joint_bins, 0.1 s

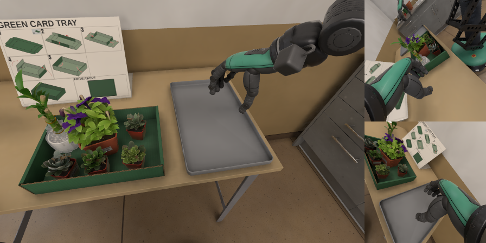R joints 95 81 -76 133 85 -59 21, 431 -181 1021, 5 7 -100, 82 57 8, 67, tips 15 6 125, 21 88 125, 4 88 125, -13 88 121, -27 86 110. L joints 70 61 -38 53 105 -111 -96, 483 471 964, 0 -7 -100, 2 100 -7, 37, tips 15 -21 124, 21 -73 126, 4 -73 125, -12 -73 121, -27 -75 109. Torso joints 233. Base. Head -10 40. Camera 142 -15 1283, 66 -13 -74, -17 -98 2

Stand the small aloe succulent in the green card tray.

done
